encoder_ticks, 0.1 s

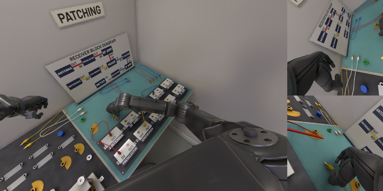R joints 40 22 -65 97 34 -61 19, 487 28 866, -1 0 -100, 70 71 -1, 12, tips 14 22 91, 14 57 92, 5 37 62, -8 34 56, -18 33 50. L joints 101 73 -106 122 58 -59 40, 499 292 1054, 5 17 -98, -97 26 0, 12, tips 14 -22 90, 14 -57 91, 5 -36 63, -8 -33 56, -18 -32 50. Torso joints 789. Base. Head -22 51. Camera 124 -27 1453, 58 -23 -78, -37 -93 0
2508,2293,1314,3148,2437,1354,2260,12,14,22,91,14,57,92,5,37,62,-8,34,56,-18,33,50,3200,2883,840,3439,2712,1373,2508,12,14,-22,90,14,-57,91,5,-36,63,-8,-33,56,-18,-32,50,789,0,0,2048,1802,2629

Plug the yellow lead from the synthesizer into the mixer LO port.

2495,2291,1312,3134,2424,1376,2261,12,14,22,91,14,57,92,6,37,63,-8,34,56,-18,33,50,3200,2883,840,3439,2712,1374,2508,12,14,-21,90,14,-57,91,5,-37,63,-8,-34,55,-17,-32,50,789,0,0,2048,1802,2629
